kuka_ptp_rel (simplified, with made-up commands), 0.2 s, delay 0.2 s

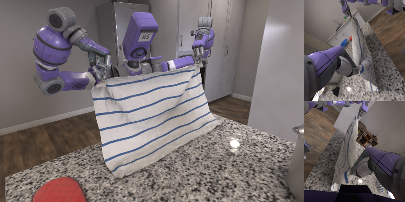R joints 138 70 -56 89 121 -108 -39, 408 -335 332, 17 -6 -98, 28 96 -1, 0, tips 14 40 125, 16 53 126, 7 45 63, -10 43 56. L joints 135 61 -51 101 119 -100 -21, 410 224 333, 17 5 -98, -28 96 0, 0, tips 15 -39 125, 16 -53 126, 6 -45 63, -10 -43 56. Torso joints 394. Camera 1047 -598 476, -74 57 -34, 62 79 -2

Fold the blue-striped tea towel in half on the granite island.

; hold
